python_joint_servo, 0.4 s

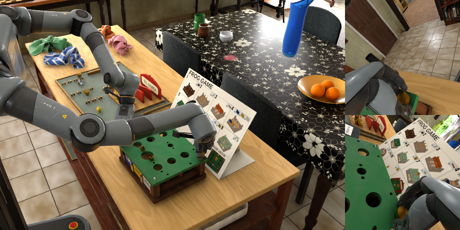R joints 49 35 -34 52 82 -62 -54, 699 -238 130, 0 0 -100, 52 85 0, 24, tips 17 26 124, 25 66 126, 6 67 125, -13 41 66. L joints 70 39 -88 101 103 -43 -51, 434 -60 129, 0 0 -100, 40 92 0, 27, tips 17 -25 123, 26 -69 124, 6 -68 124, -13 -40 66. Torso joints 769. Base. Camera 326 -1125 983, 23 78 -58, 96 -29 -1
right.servo_j([0.854, 0.608, -0.600, 0.904, 1.432, -1.086, -0.934])
right.gripper.move(0.024)
right.move_thumb(0.017, 0.026, 0.124)
right.move_index(0.025, 0.066, 0.126)
right.move_middle(0.006, 0.067, 0.125)
right.move_ring(-0.013, 0.041, 0.066)
left.servo_j([1.228, 0.672, -1.540, 1.771, 1.806, -0.754, -0.883])
left.gripper.move(0.027)
left.move_thumb(0.017, -0.025, 0.123)
left.move_index(0.026, -0.069, 0.124)
left.move_middle(0.006, -0.068, 0.124)
left.move_ring(-0.013, -0.040, 0.066)
torso.move(0.769)
base.move(0.000, 0.000, 0.000)

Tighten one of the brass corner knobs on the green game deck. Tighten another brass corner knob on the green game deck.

right.servo_j([0.844, 0.613, -0.600, 0.922, 1.421, -1.075, -0.905])
right.gripper.move(0.005)
right.move_thumb(0.017, 0.033, 0.123)
right.move_index(0.025, 0.059, 0.124)
right.move_middle(0.006, 0.062, 0.124)
right.move_ring(-0.013, 0.041, 0.067)
left.servo_j([1.231, 0.662, -1.536, 1.759, 1.815, -0.775, -0.906])
left.gripper.move(0.020)
left.move_thumb(0.017, -0.029, 0.123)
left.move_index(0.025, -0.065, 0.124)
left.move_middle(0.006, -0.067, 0.124)
